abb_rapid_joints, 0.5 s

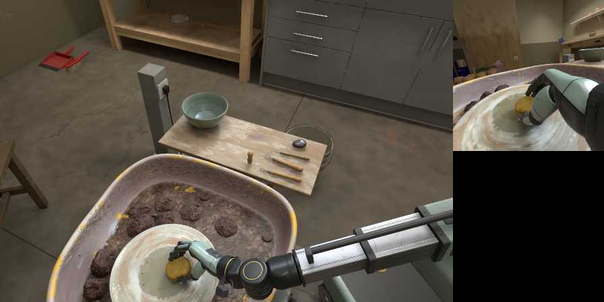R joints -79 74 124 124 102 35 -46, 303 780 -3, 16 73 -67, 94 9 32, 45, tips 16 16 125, 21 76 125, 4 77 126, -13 72 122. Torso joints 345. Camera -78 778 794, 67 -24 -70, -34 -94 0
MoveAbsJ [-78.7,74.2,123.9,123.9,102.4,34.5,-45.6], vmax, fine, tool0;
g_MoveTo 45.3;
Set_thumb [15.7,15.9,124.9];
Set_index [20.9,75.6,125.1];
Set_middle [3.5,76.8,125.5];
Set_ring [-13.1,72.1,122.1];
Set_torso [345.0];

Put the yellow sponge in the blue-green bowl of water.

MoveAbsJ [-73.0,74.9,139.8,139.8,104.2,29.4,-49.4], vmax, fine, tool0;
g_MoveTo 30.0;
Set_thumb [14.7,20.1,124.6];
Set_index [20.9,75.7,125.1];
Set_middle [3.9,74.5,124.8];
Set_ring [-12.9,69.9,121.8];
